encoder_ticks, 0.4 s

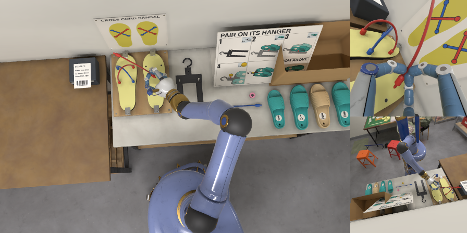R joints 44 61 33 115 -37 -48 53, 668 -30 884, 91 30 -29, 38 -87 31, 4, tips 0 -13 133, 6 5 132, -7 5 132. Torso joints 538. Base. Camera 230 20 2160, 16 -6 -98, -37 -93 -1
2548,2746,2424,3353,1622,1502,2651,4,0,-13,133,6,5,132,-7,5,132,538,0,0,2048

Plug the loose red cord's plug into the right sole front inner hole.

2439,2901,2424,3171,1710,1399,2568,0,0,-10,131,6,3,131,-5,3,131,538,0,0,2048
